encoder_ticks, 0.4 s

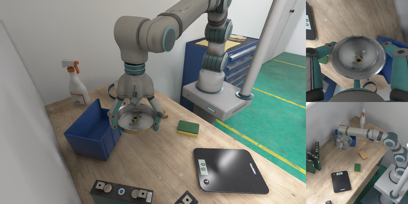R joints -20 20 10 74 0 72 80, 629 150 171, 7 3 -100, 49 -87 1, 127, tips 0 -73 179, 61 36 179, -66 38 179. Camera 809 524 546, -45 -67 -59, -82 57 -2
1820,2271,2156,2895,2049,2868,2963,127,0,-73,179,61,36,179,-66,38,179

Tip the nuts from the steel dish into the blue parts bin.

1911,2288,2149,2852,2074,2781,2769,112,0,-63,179,41,30,177,-43,25,177
